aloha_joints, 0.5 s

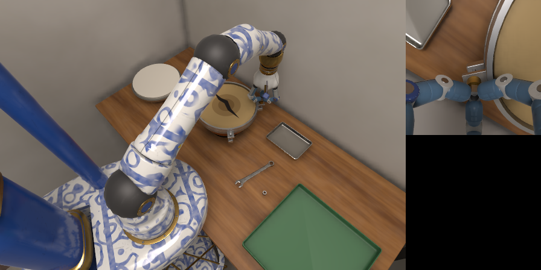R joints -27 55 5 69 -4 57 -87, 565 293 895, -1 0 -100, -50 87 1, 9, tips 0 -12 132, 12 7 133, -10 7 132. Torso joints 568. Base. Camera 172 -254 1642, 14 54 -83, 93 -35 -7
[-0.472, 0.954, 0.090, 1.200, -0.078, 0.999, -1.525, 0.06, 0.000, -0.012, 0.132, 0.012, 0.007, 0.133, -0.010, 0.007, 0.132, 0.568, 0.000, 0.000, 0.000]

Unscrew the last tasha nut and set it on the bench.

[-0.383, 0.964, 0.244, 1.198, -0.223, 1.014, -2.231, 0.08, 0.000, -0.014, 0.132, 0.013, 0.008, 0.133, -0.012, 0.007, 0.132, 0.568, 0.000, 0.000, 0.000]
